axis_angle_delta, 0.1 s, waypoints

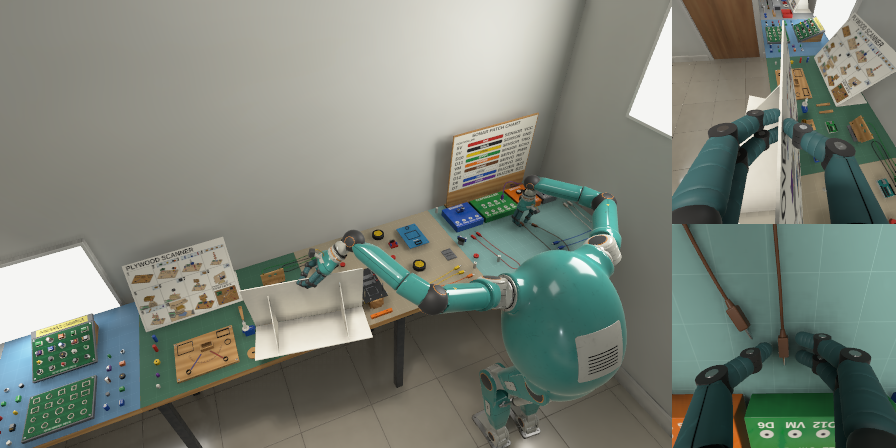R 552 -307 841, -1 0 -100, -5 100 0, 26, tips 0 -22 146, 12 20 146, -12 21 147. L 288 850 1216, 16 77 -62, 98 -19 2, 0, tips 0 6 144, 12 -10 145, -12 -5 146. Base. Camera -693 980 2305, 73 -20 -66, -33 -94 -8

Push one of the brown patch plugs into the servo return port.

right position: 0.0 0.0 0.5; rotation: 0.03 -0.74 0.67 1.5; gripper: 2.5; thumb: 0.0 0.0 0.0; middle: 0.0 0.0 0.0
left position: 0.0 -0.1 0.1; rotation: 0.34 0.94 -0.08 0.6; gripper: 0.1; thumb: 0.0 -2.6 -1.7; index: 0.0 2.0 -1.0; middle: 0.0 2.8 -1.7
base: 0.0 0.0 0.0
